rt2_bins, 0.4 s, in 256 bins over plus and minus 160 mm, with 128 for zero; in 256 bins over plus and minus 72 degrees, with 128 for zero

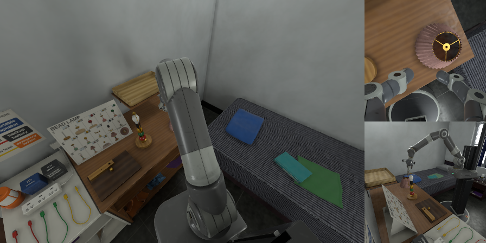R 711 -118 1008, 19 -13 -97, -17 -98 10, 39, tips 0 -33 176, 30 125 157, 0 30 178, -30 122 159. Base. Camera 12 122 1650, 62 -29 -73, -43 -90 0

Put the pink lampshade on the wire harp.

0 131 66 92 123 123 100 190 128 128 128 128 128 128 128 128 128 128 128 128 128 128 128
